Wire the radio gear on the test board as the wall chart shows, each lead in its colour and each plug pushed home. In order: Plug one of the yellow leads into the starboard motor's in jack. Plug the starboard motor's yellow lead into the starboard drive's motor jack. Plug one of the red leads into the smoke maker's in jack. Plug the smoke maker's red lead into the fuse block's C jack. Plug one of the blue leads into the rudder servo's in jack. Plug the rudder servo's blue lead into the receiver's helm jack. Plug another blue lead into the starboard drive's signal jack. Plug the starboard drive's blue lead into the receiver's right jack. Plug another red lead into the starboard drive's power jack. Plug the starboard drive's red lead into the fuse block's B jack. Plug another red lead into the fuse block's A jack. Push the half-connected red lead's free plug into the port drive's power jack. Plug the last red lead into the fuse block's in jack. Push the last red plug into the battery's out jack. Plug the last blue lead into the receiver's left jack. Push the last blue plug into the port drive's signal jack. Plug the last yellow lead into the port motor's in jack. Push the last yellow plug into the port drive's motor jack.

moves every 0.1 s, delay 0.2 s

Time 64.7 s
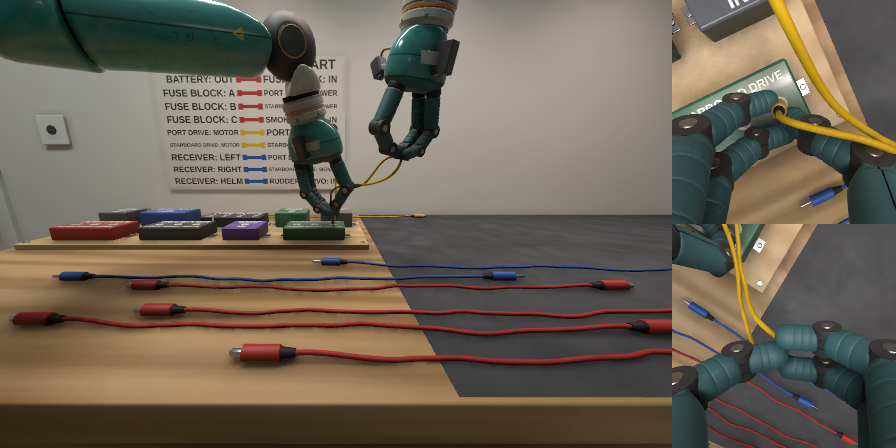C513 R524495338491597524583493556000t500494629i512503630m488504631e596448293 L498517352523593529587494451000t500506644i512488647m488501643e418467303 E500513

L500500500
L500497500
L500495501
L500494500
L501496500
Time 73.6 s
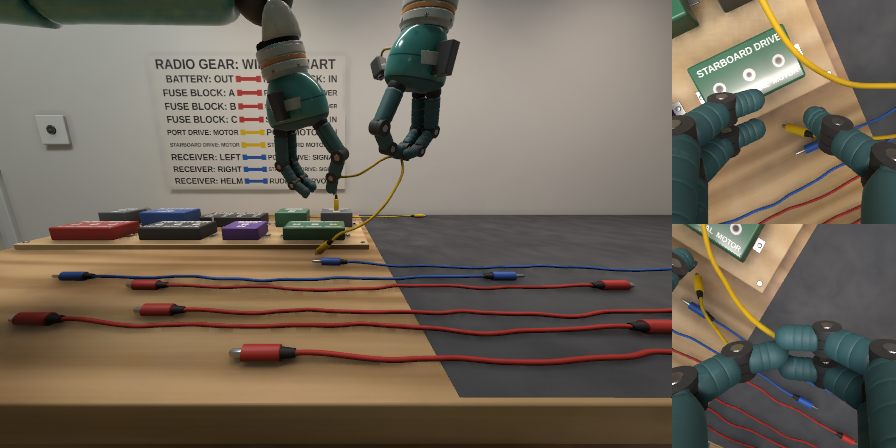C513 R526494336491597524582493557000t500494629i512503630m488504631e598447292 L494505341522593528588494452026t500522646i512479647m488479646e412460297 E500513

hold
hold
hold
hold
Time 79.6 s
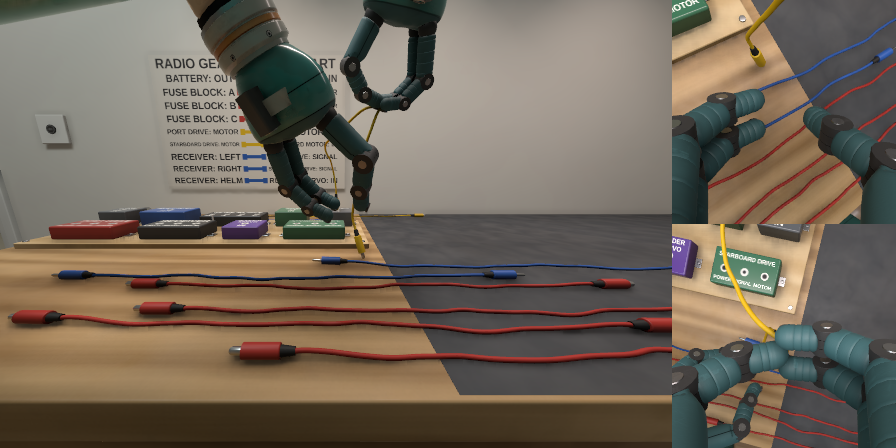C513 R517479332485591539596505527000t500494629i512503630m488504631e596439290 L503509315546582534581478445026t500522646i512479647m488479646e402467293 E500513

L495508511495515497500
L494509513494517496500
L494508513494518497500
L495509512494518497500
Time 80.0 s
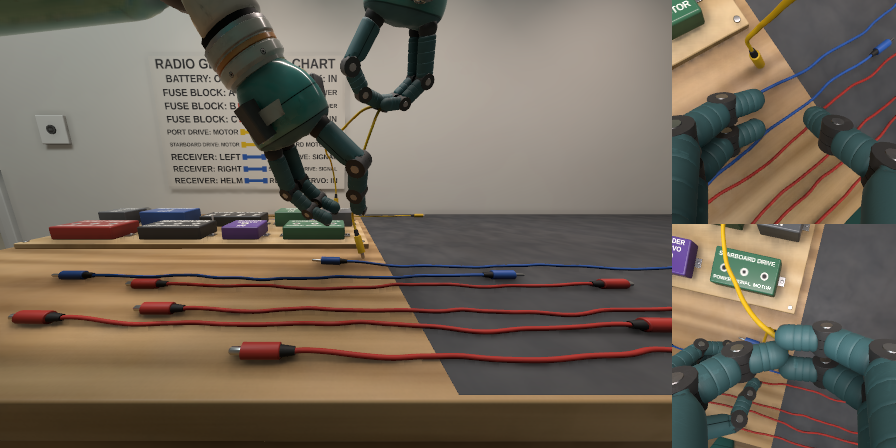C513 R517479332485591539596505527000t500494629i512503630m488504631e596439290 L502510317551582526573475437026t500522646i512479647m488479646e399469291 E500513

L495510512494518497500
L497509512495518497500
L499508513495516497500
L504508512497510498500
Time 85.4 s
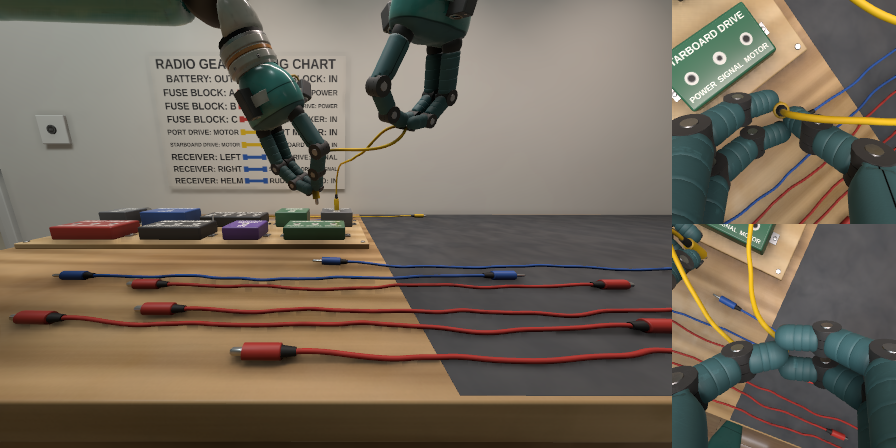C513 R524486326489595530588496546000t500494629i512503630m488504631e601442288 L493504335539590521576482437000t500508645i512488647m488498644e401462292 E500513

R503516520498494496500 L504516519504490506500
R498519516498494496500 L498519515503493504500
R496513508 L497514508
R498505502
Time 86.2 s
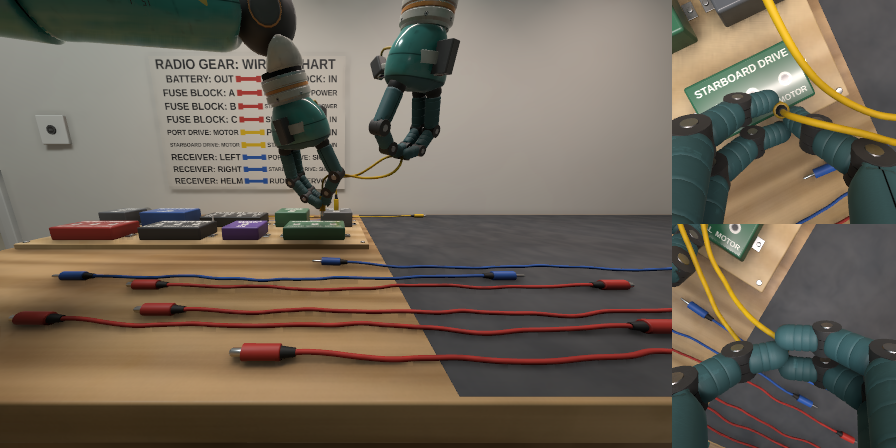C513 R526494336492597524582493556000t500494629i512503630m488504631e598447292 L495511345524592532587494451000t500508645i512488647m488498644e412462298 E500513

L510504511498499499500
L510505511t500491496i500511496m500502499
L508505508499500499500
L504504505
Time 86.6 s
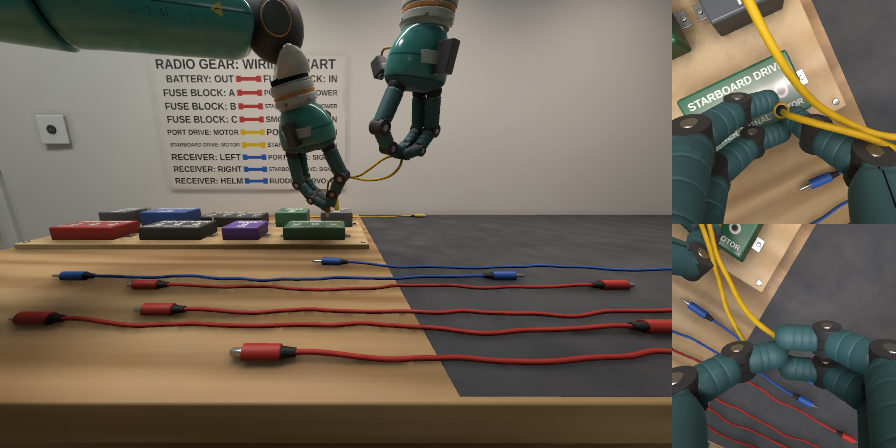C513 R526494336492597525582493556000t500494629i512503630m488504631e598447292 L497512348525592530587492452000t500508645i512488647m488498644e415462299 E500513

L502505503
L501505501
L500505500
L500505500
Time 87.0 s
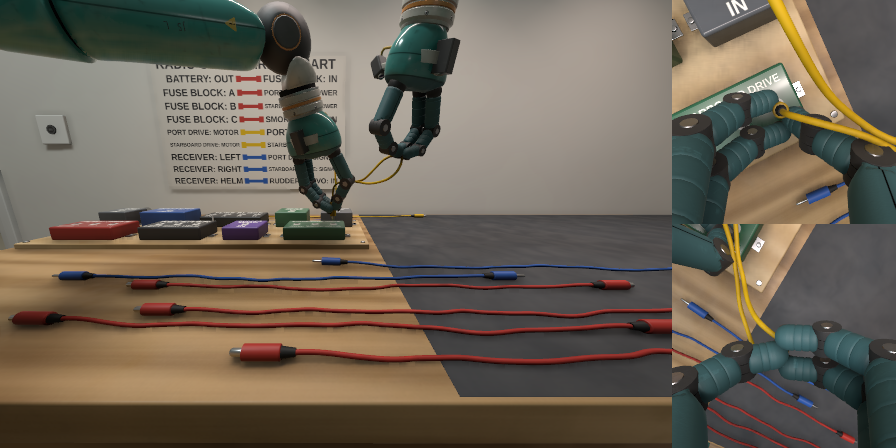C513 R526494336492597525582493556000t500494629i512503630m488504631e598447292 L499514350526592530587491452000t500508645i512488647m488498644e418464300 E500513

L500505500
hold
hold
hold
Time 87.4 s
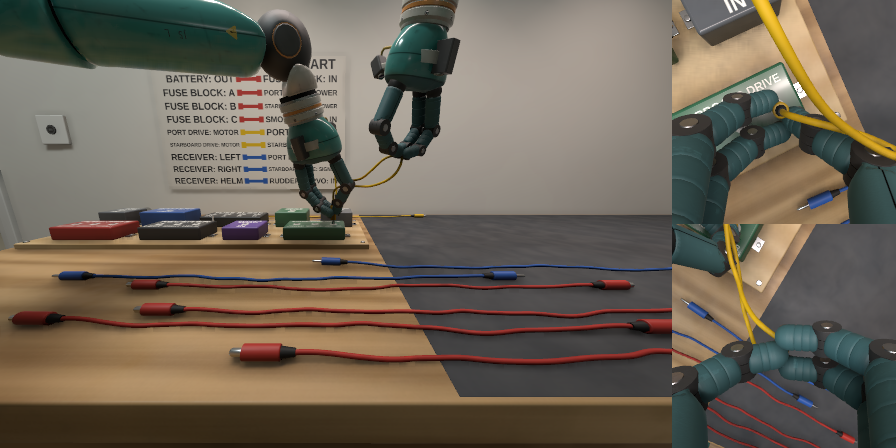C513 R526494336492597525582493556000t500494629i512503630m488504631e598447292 L499516350526592530587491452000t500508645i512488647m488498644e418465300 E500513

Lt500485492i500516493m500507496
L500501500t500478487i500522490m500513493
Lt500477486i500523489m500513493
L501501500t500478487
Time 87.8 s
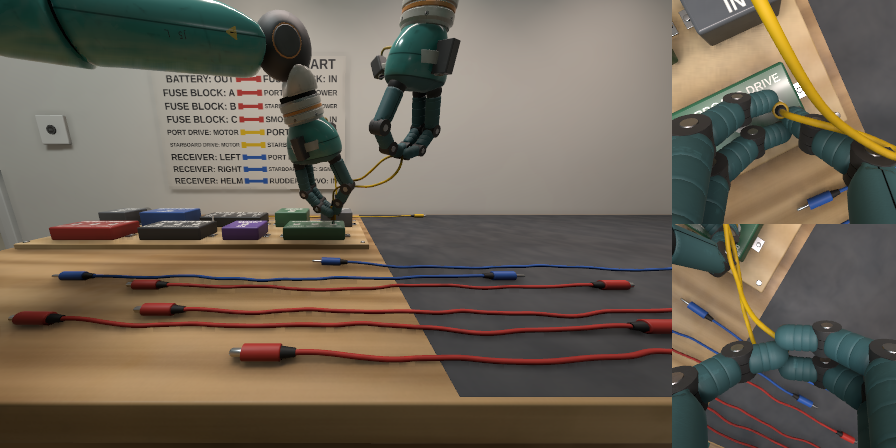C513 R526494336492597525582493556000t500494629i512503630m488504631e598447292 L499516350526592530587491452000t500507644i512488647m488499643e418465300 E500513

L501503500
L501506500
L500509500
L500511500e500501500
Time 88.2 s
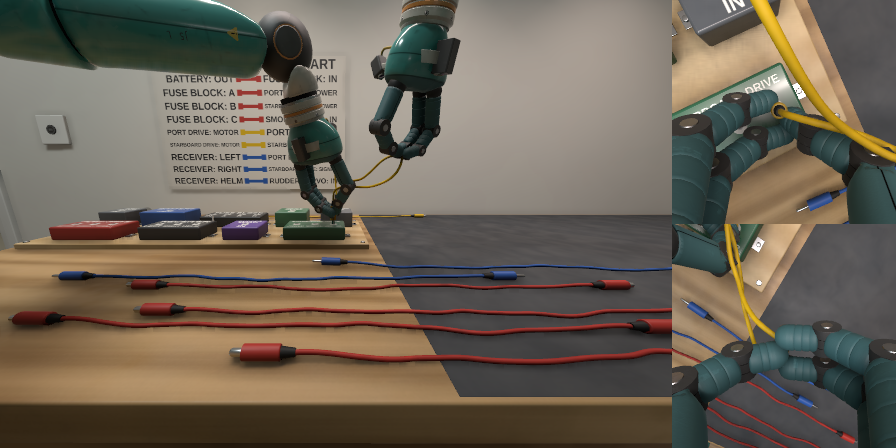C513 R526494336492597525582493556000t500494629i512503630m488504631e598447292 L499516350526592530587491452000t500506644i512488647m488501643e418465300 E500513

R500500501
L499508499
hold
hold
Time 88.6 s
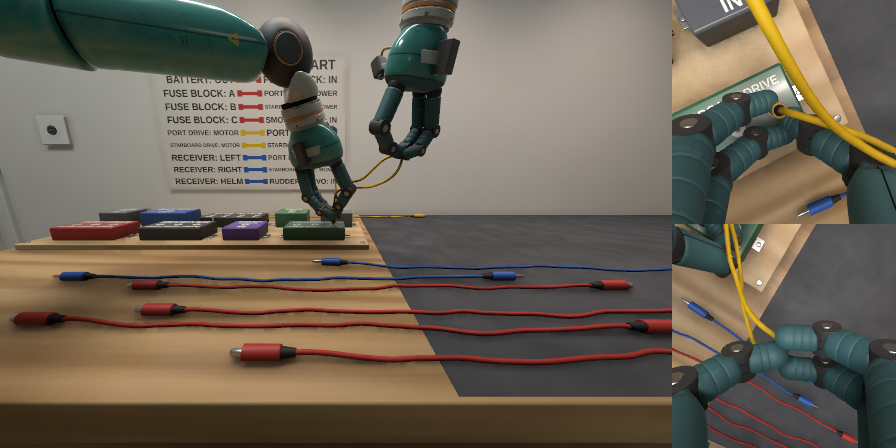C513 R525495338492597525583493556000t500494629i512503630m488504631e596447293 L499518353526592531587491451000t500506643i512488647m488501643e417466303 E500513

L499509499
L498509499
L497509498
L497509498
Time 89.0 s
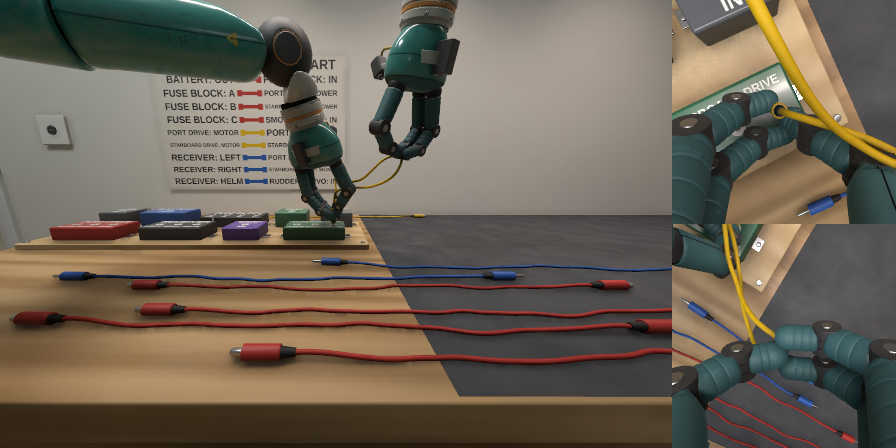C513 R525495338492597525583493556000t500494629i512503630m488504631e596447293 L499518352526591531587491451000t500506643i512488647m488501643e416466303 E500513

hold
hold
hold
L500507500
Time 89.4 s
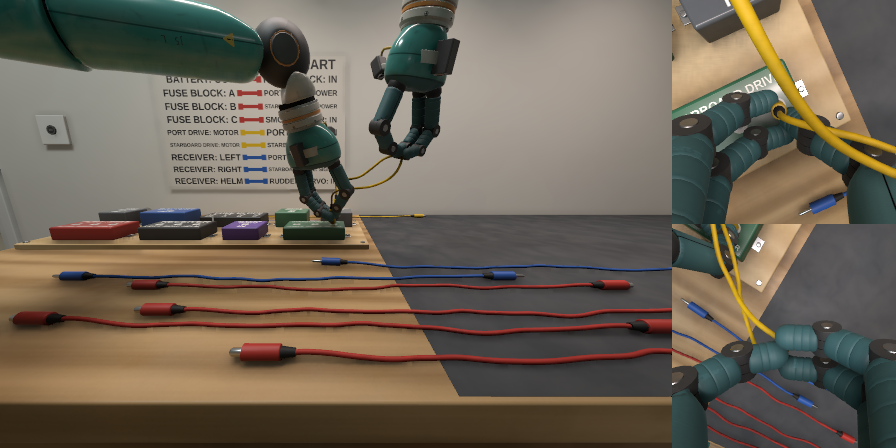C513 R526494336492597525582493556000t500494629i512503630m488504631e598447292 L499518350526591531587491452000t500506644i512488647m488501643e417465300 E500513

hold
L501506501
hold
hold
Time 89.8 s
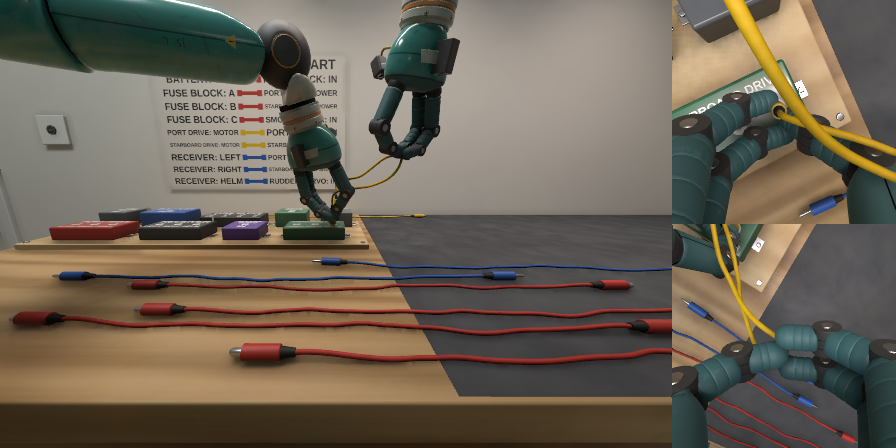C513 R526494336492597525582493556000t500494629i512503630m488504631e598447292 L499518350526592531587491452000t500506643i512488647m488501643e417465300 E500513

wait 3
L499506499
L499507499
hold
L499507500
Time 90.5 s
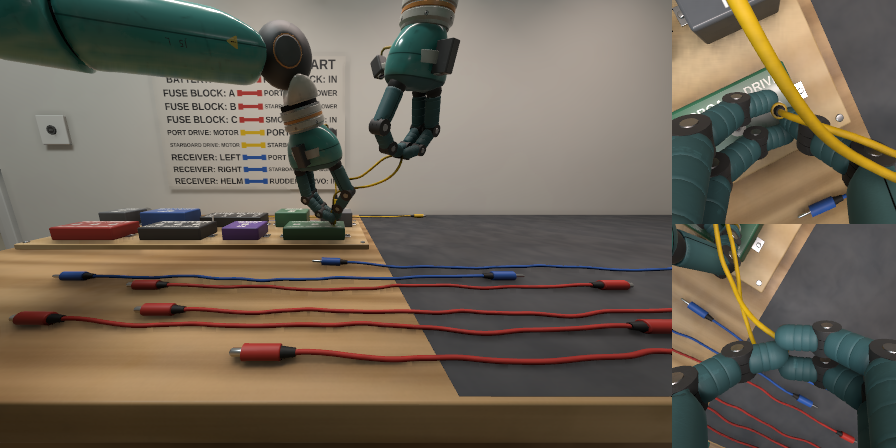C513 R526494336492597525582493556000t500494629i512503630m488504631e598447292 L499518350526592531587491452000t500506643i512488647m488501643e418465300 E500513

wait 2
L499505500
L499502500
L499500500
L500498500
L500498500
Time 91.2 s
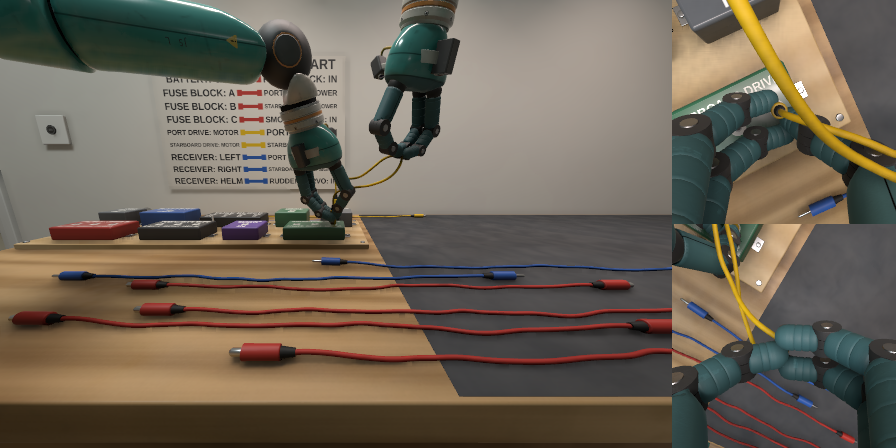C513 R526494336492597525582493556000t500494629i512503630m488504631e598447292 L499518350526592530587491452000t500506644i512488647m488501643e418465300 E500513

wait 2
Lt500482489i500521490m500508495
Lt500494496i500510495m500497500
Lt500509500i500498498m500485503
Lt500514502i500493500m500482504
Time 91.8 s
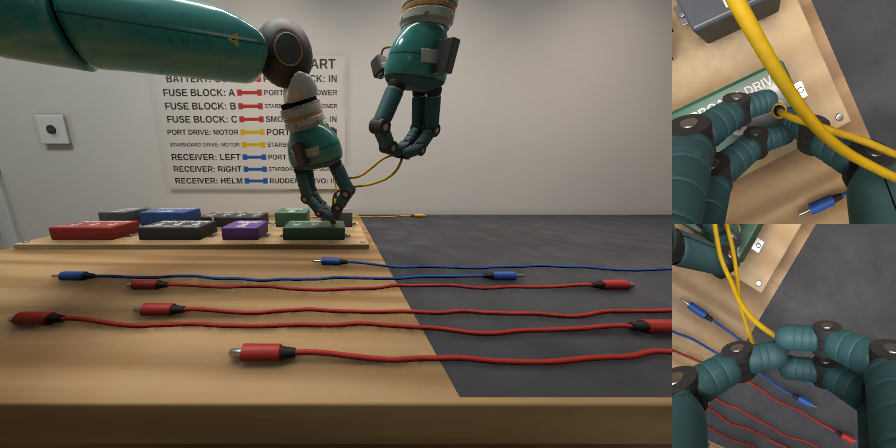C513 R526494336492597525582493556000t500494629i512503630m488504631e598447291 L499518350525592530587491452000t500506644i512488647m488501643e418465300 E500513

Lt500515502i500493499m500484503
Lt500510502i500494500
Lt500503501i500498500
hold
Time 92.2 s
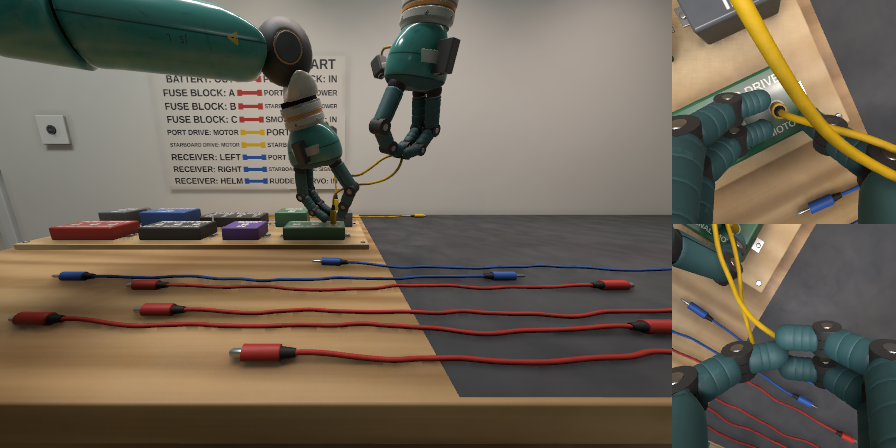C513 R526494336492597525582493556000t500494629i512503630m488504631e598447292 L499517350526592530587491452020t500520645i512482646m488484646e418465300 E500513

R501502499501498500500
R503505498502495499500 L500501499
R506508497503491498500
R507511495505487497500 L499501499
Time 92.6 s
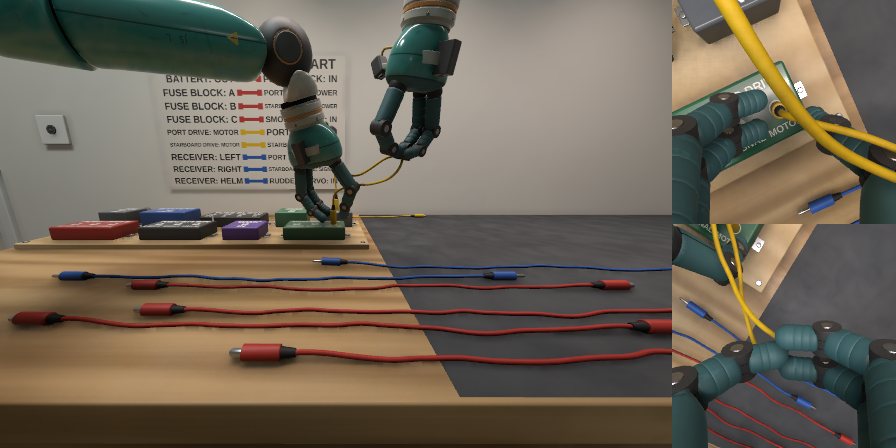C513 R526494336491596525582492557000t500494629i512503630m488504631e598447291 L499517350526592530587491452023t500521646i512481647m488481646e418465300 E500513

R509514494506485496500 L498498497
R509514494506484496500 L496494493
R509514494506484496500 L494490489
R510515494506484496500e515503491 L492487485
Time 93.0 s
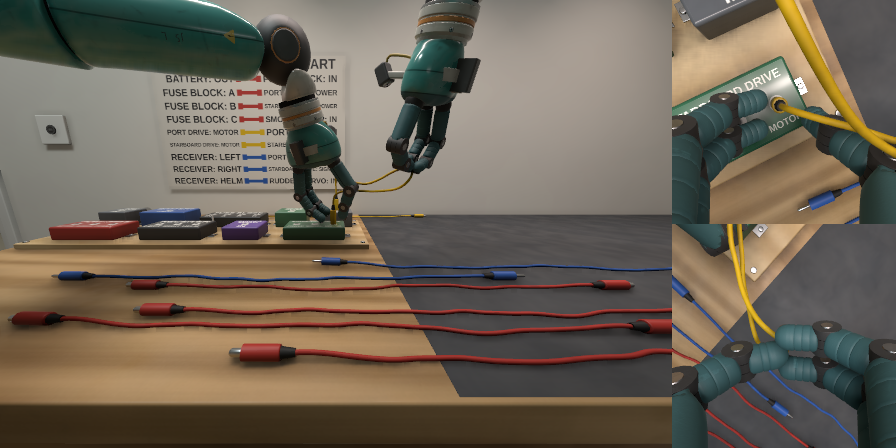C513 R530499334491595531568483572000t500494629i512503630m488504631e603449289 L499517349526592530587491452023t500521646i512481647m488481646e417465300 E500513

R510515494506484496500t500501498i500500499m500499499 L491484483
R509513494506484496500t500490501i500512501m500511501 L492481484
R507511495505487497500t500477502i500520502m500520501 L493480486
R505508497503492499500t500475503i500524502m500524502 L495480490
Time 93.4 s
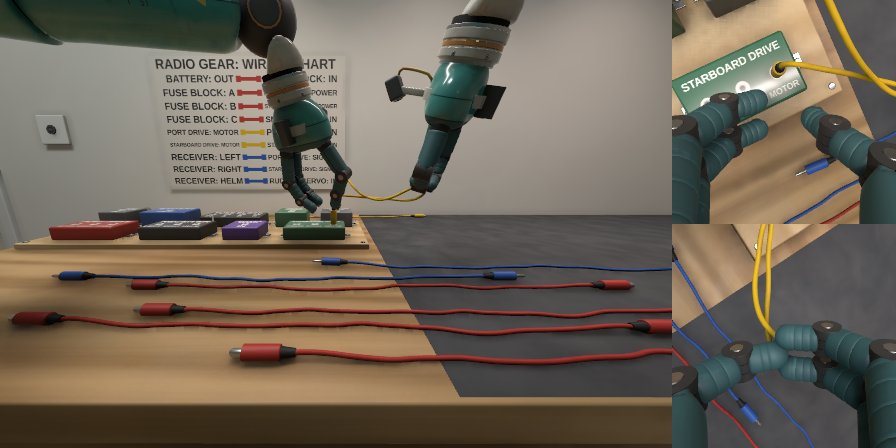C513 R534506331488592538547472584000t500494629i512503630m488504631e610451285 L495511342526592530587491452023t500521646i512481647m488481646e412462298 E500513

R503504499501496500500t500481501i500518501m500518501 L497483494
Rt500490500i500514500m500514500 L498488496
L499493498
R500500500 L499497499
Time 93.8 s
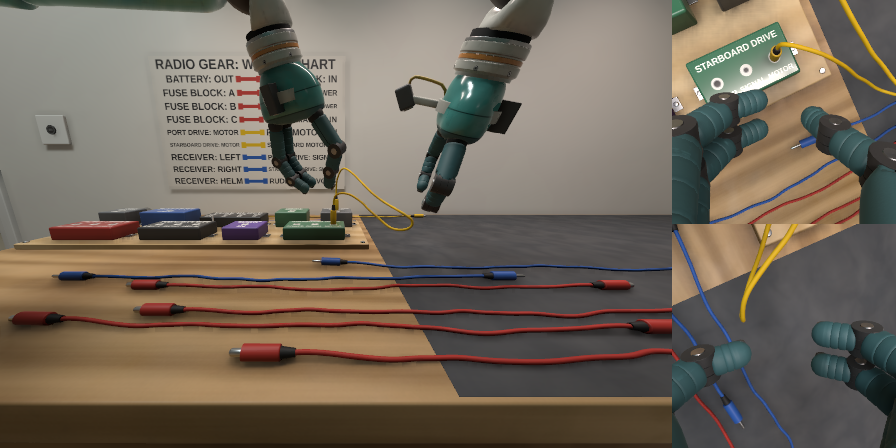C513 R535509330486590540537467587041t500469631i512527632m488527632e614453282 L493502339526592530587491452023t500521646i512481647m488481646e409457296 E500513

R500498498
R500495496
R501492493
R501490491
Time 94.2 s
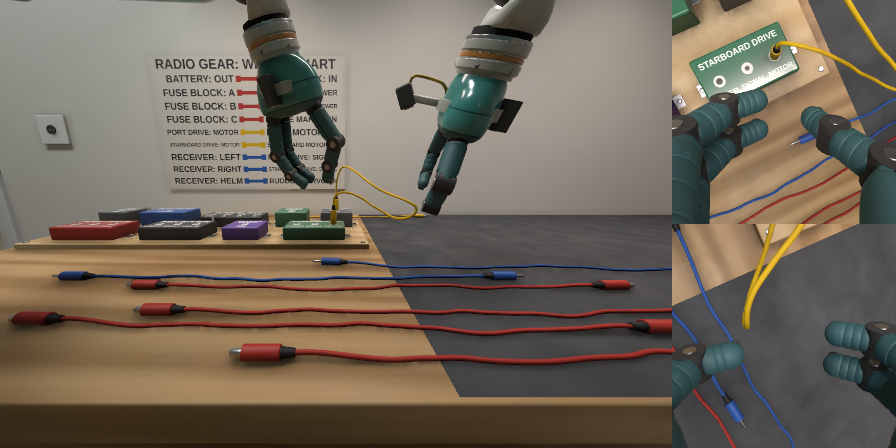C513 R535508330486591540537467587050t500466631i512533632m488533632e614453282 L493501338526592530587491452023t500521646i512481647m488481646e409456295 E500513

R500488491
R500486493500500499500
R500483495
R500480497
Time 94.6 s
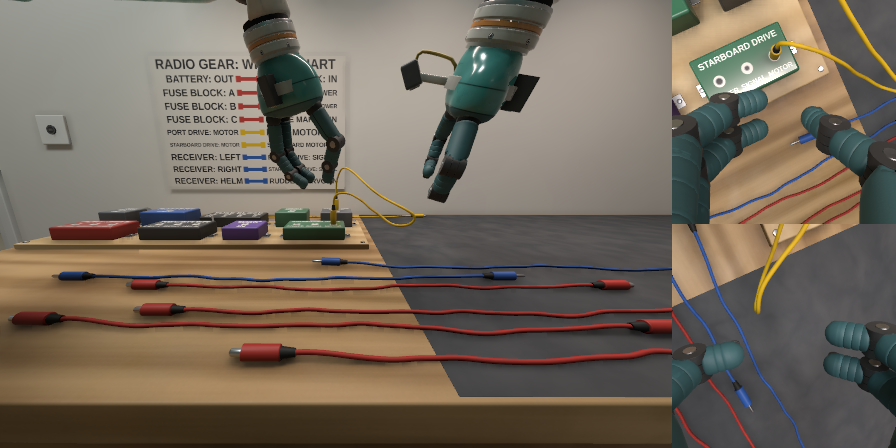C513 R536503326486590540537467587050t500466631i512533632m488533632e615451281 L493501338526592530587491452023t500521646i512481647m488481646e409456295 E500513

R500483499
hold
R500499500
hold
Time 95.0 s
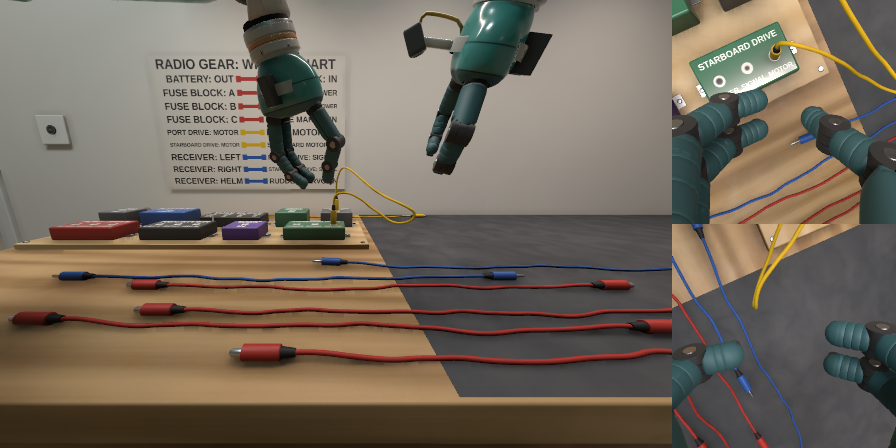C513 R536496325486591540537467587050t500466631i512533632m488533632e614448280 L493501338526592530587491452023t500521646i512481647m488481646e409456295 E500513

hold
R508484493495497497500t500509498i500492498m500491498 L504481494501501498500t500501499i500498500m500498500
R516469486490493495500t500512498i500488498m500488498 L507463487501502497500
R522469480489492494500i500489499m500489499 L510461480502502496500t500501500
R525480477489492494500t500512500i500488500m500488500e509489485 L514472476502502495500
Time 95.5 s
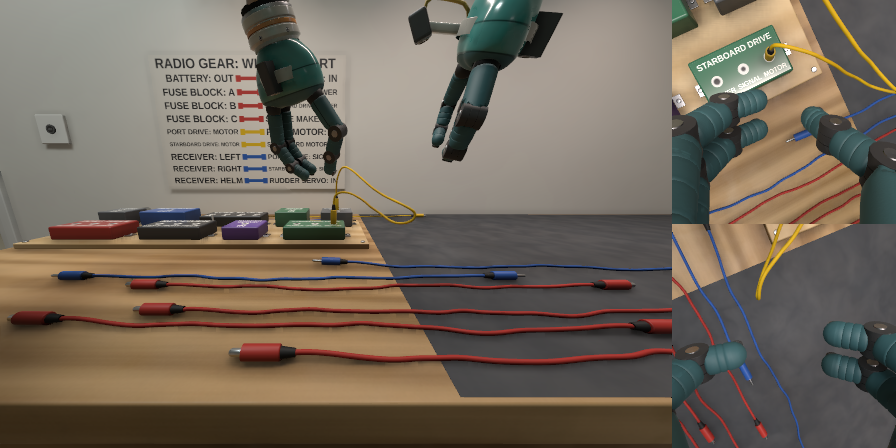C513 R538491323487593535533471590043t500470631i512530631m488530631e615446279 L494495336528591530587490451024t500521645i512480647m488481646e409455295 E500513

R529490473488492493500t500500499i500500499m500499500e514492481 L517483471502502495500
R533497470488492493500t500501499i500499499m500499499 L520491465501503496500
R533500469488492493500t500499500i500495500m500496500 L523496461501503496500e508492502
R531500471488492494500t500502500i500496500m500495500 L524499459502502496500
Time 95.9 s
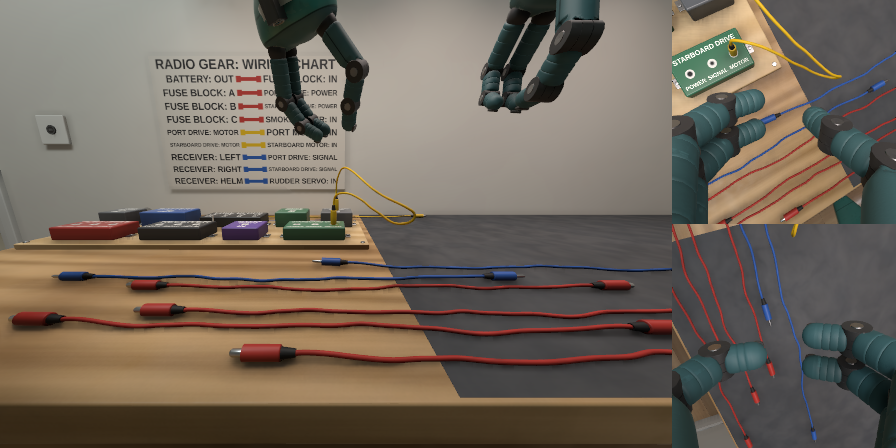C513 R548484312493598517519484597024t500479629i512520630m488520631e617442273 L500485327535588532584485447026t500522646i512479647m488479646e408450296 E500513

R526500476491493495500t500504500i500496500 L524501459502502495500
R519500482494496496500t500505500i500497500m500497500 L524502459501503495500
R510500491496498498500 L524501459501503495500
Rt500500499i500499500 L522500462501502496500
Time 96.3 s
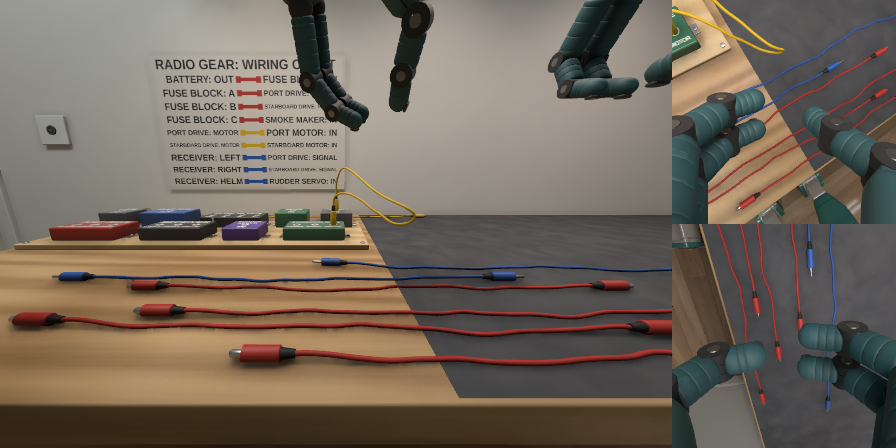C513 R561484300499600503508497600018t500481629i512517630m488516630e624442264 L511485309542585533581482444026t500522646i512479647m488479646e412447298 E500513

R501500500t500502498i500497499m500497499 L514500477501501497500
R500500500t500499500i500499500m500499500 L505500492
Rt500502499i500498499m500498499
Rt500501501i500501500m500501500
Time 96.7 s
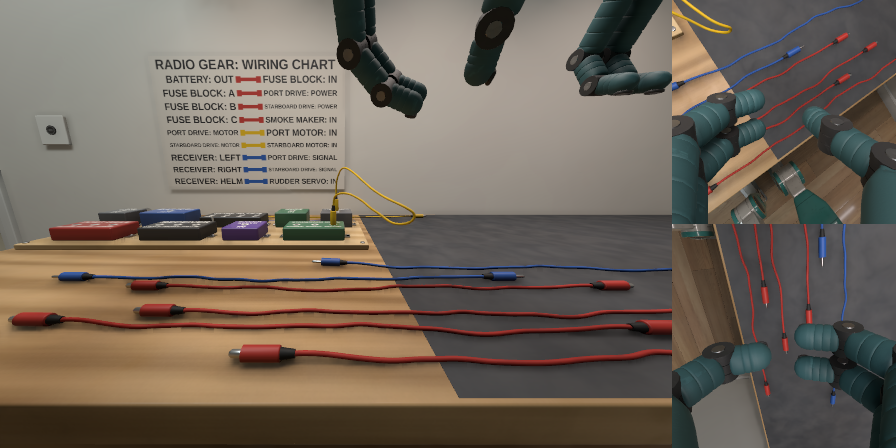C513 R563484299500600500507500600013t500484628i512514630m488513630e625442262 L518485296547582533578479442026t500522646i512479647m488479646e421445300 E500513

Rt500501501i500501501
Ri500501501 B500504500
Rm500501501 B499511500
B499519499
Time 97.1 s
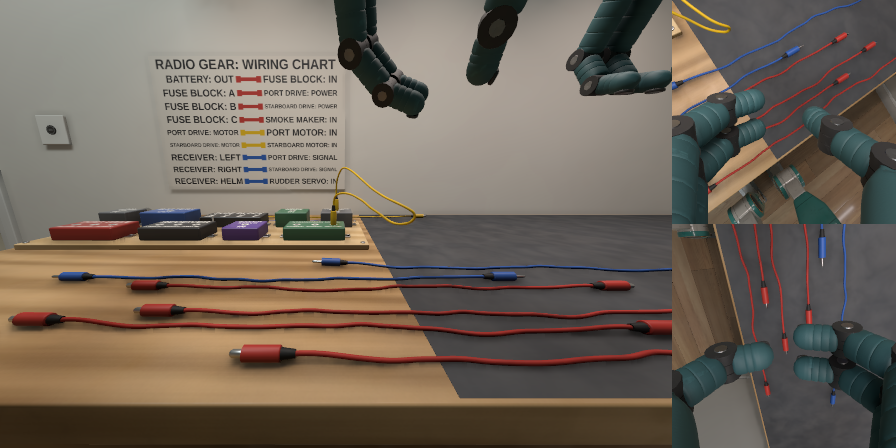C513 R563484299500600500507500600012t500485629i512514630m488514630e625442262 L518485296547582533578478442026t500522646i512479647m488479646e421445300 E500513

B499525499
B498529499
B498531499
B498531499
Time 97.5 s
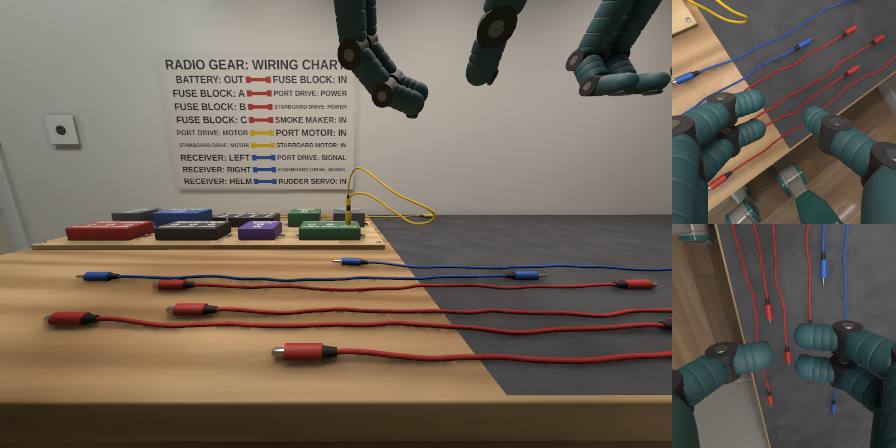C512 R558485296500600500506500600013t500485629i512514631m488514631e621443260 L514485292547582533579478442026t500522646i512479647m488479646e417446296 E500513

B499529499
B499525499
B499519500
B499511500
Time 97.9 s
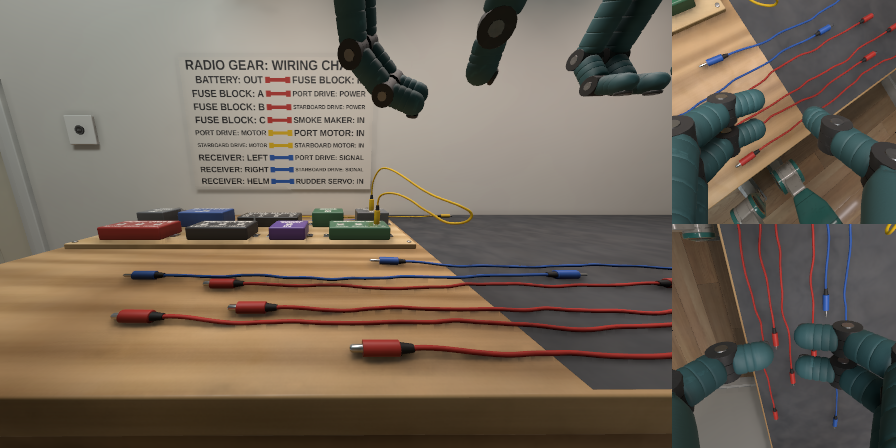C513 R562484299500600500505500600013t500485629i512514631m488514631e627442263 L518484295547582534579478443026t500522646i512479647m488479646e422445298 E500513

hold
hold
hold
hold
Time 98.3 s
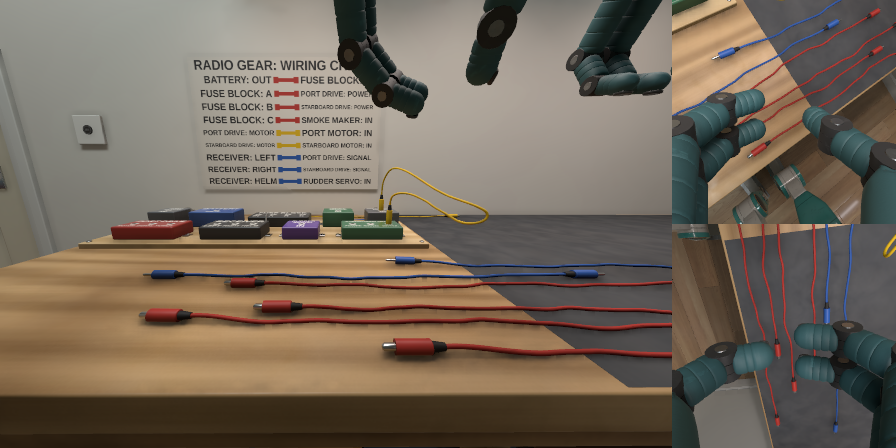C512 R560479295500600500505500600013t500485629i512514631m488514631e624437259 L516479291547581534579478443026t500522646i512479647m488479646e419440294 E500513

hold
R499522500 L499518500
R500544500 L499534500
R500552500 L499530500
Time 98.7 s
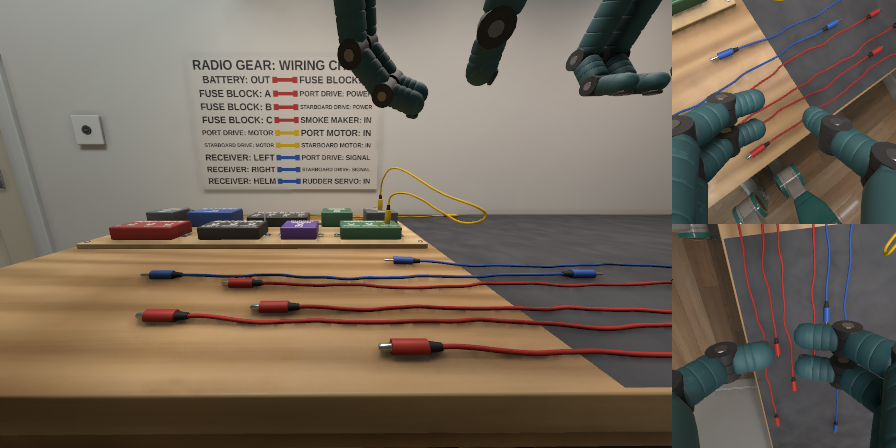C512 R560480295500600500505500600013t500485629i512514631m488514631e623437259 L516480291547581534579478443026t500522646i512479647m488479646e419440294 E500513

R499551500 L499517500
R499551499 L499508499
R499547499500499501500
R499529500e501507502
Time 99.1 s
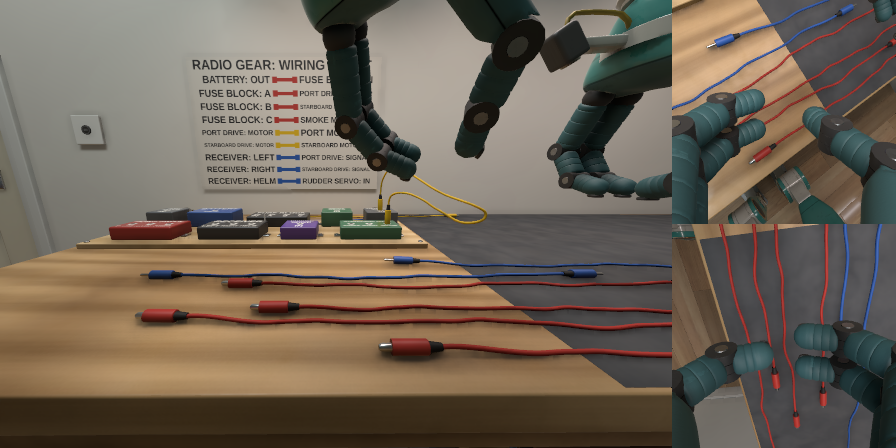C512 R560500295501600500506500600013t500485629i512514631m488514631e625443260 L516491291547582534579478443026t500522646i512479647m488479646e419447296 E500513

hold
R500500500
hold
R501502500
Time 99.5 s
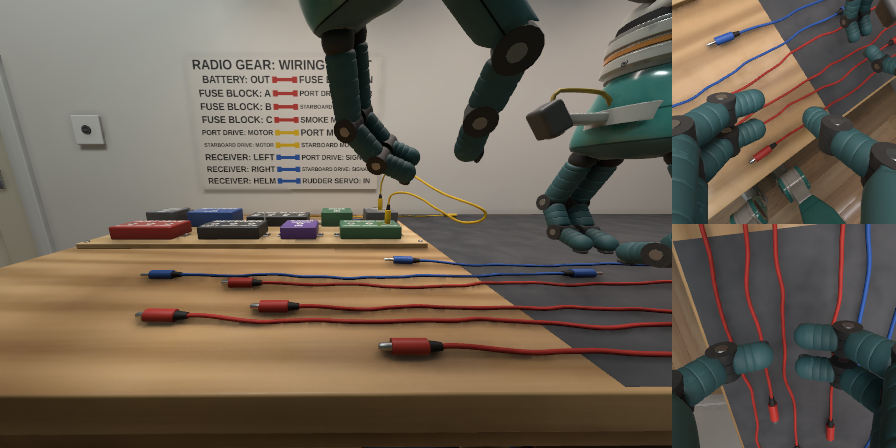C512 R562516299500600500504500600013t500485629i512514631m488514631e627450265 L517495295547582534579478443026t500522646i512479647m488479646e420451300 E500513

R501511500500501500500
R501520499500502500500
R501522499500502500500
R500520499
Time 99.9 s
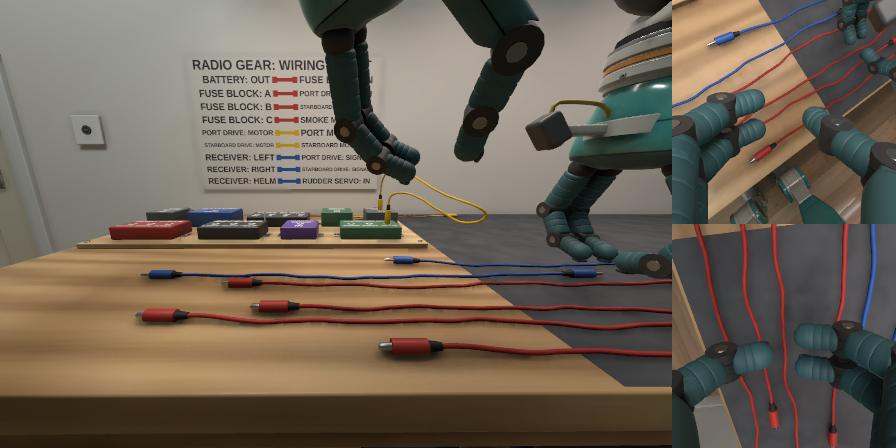C512 R560516295500600500506500600013t500485629i512514631m488514631e625448261 L516491291547582534579478443026t500522646i512479647m488479646e419447296 E500513

R500516500
R500512500
R500509500
R500506500
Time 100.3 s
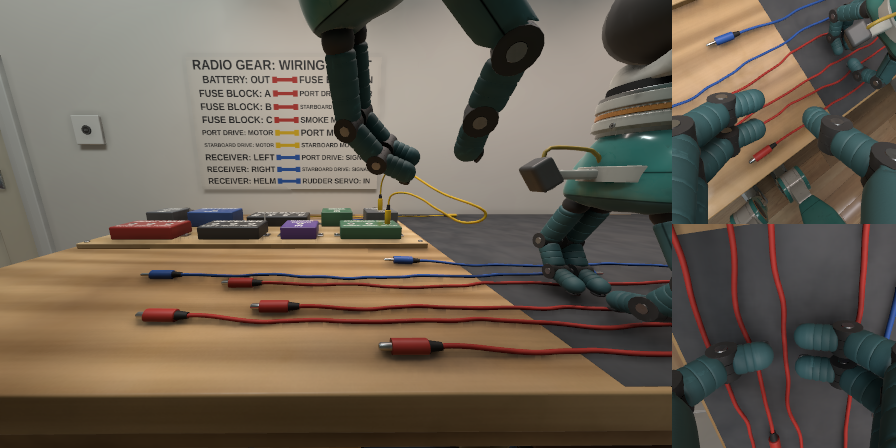C512 R560525295500600500507500600013t500485629i512514631m488514631e625451262 L516491291547582534579478443026t500522646i512479647m488479646e419448296 E500513

R500503500
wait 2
Rt500505500i500495500m500495500
hold
Ri500495500m500495500
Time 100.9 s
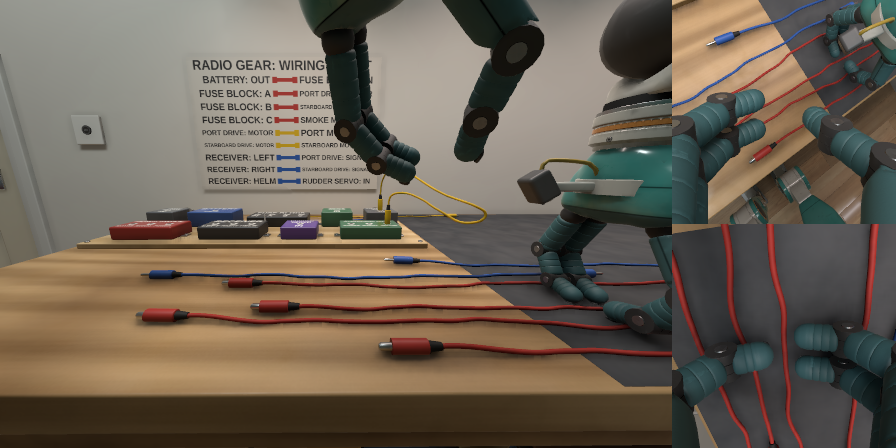C512 R560526295500600500507500600013t500485629i512514630m488514631e625452263 L516491291547582534579478443026t500522646i512479647m488479646e419448296 E500513

Rt500504500i500495500m500495500
Ri500495500m500495500
Rt500504500i500495500m500495500
Rt500504500i500495500m500495500
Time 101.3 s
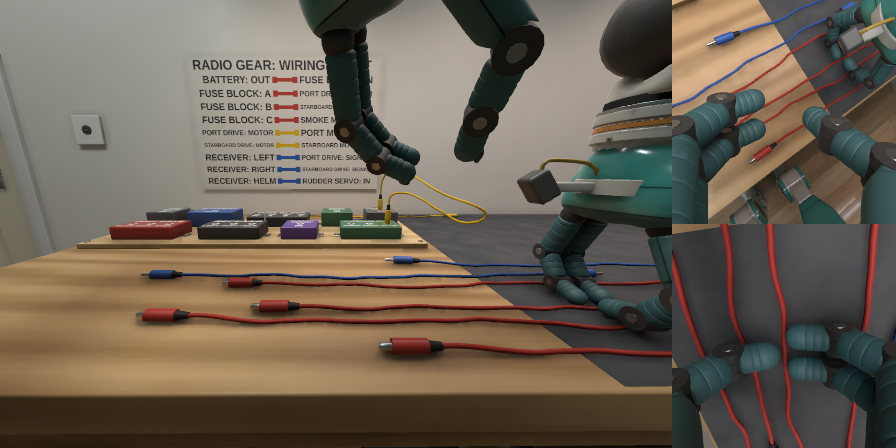C512 R560526295500600500507500600003t500489629i512509630m488509630e625452263 L516491291547582534579478443026t500522646i512479647m488479646e419448296 E500513

Rt500504500i500495500m500495500
Rt500504500i500495500m500495500
Rt500500499i500499499m500499499
Rt500503498i500497498m500497498
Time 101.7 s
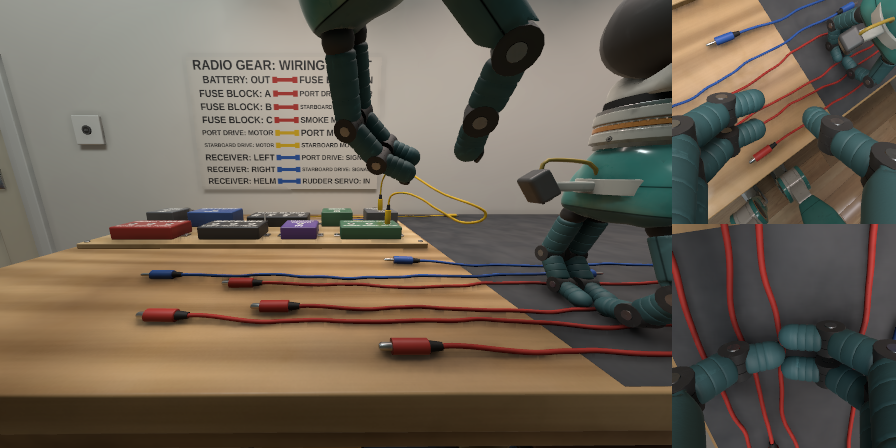C512 R560526295500600500507500600000t500492630i512505631m488505631e625452263 L516491291547582534579478443026t500522646i512479647m488479646e419448296 E500513

Rt500505496i500496497m500496497
R500500500t500506497
R501496500
R500490500
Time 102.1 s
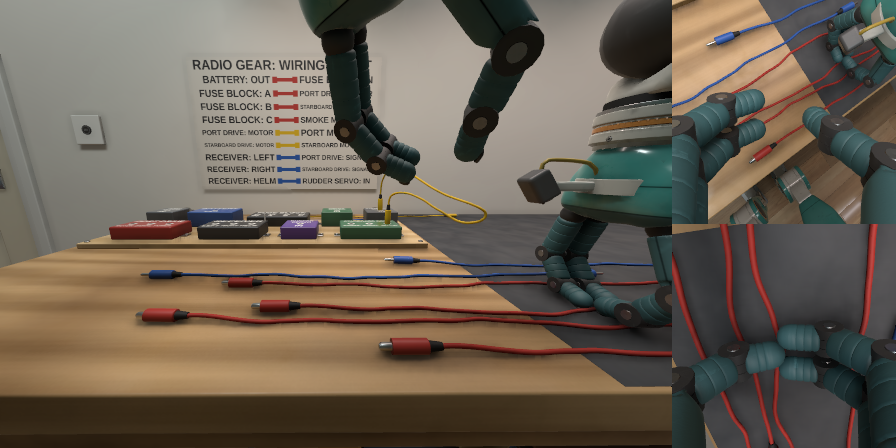C512 R560526295500600500507500600000t500492630i512504631m488504631e625452263 L516491291547582534579478443026t500522646i512479647m488479646e419448296 E500513

R500484500i500496498
R500478501502501501500
R500470501505501502500
R500462501507500503500
